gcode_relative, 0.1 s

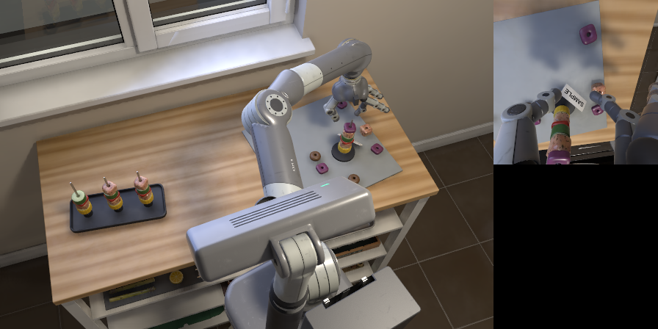R 536 -492 942, -4 -9 -99, -28 -95 10, 51, tips 0 -38 176, 30 125 157, 0 36 178, -30 124 157. Base. Camera -228 314 2266, 48 -26 -84, -48 -88 0

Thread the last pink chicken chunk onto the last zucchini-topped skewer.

G91 G1 X-12.2 Y-16.5 Z-3.4 A0.0 B0.0 C0.0 S51.9
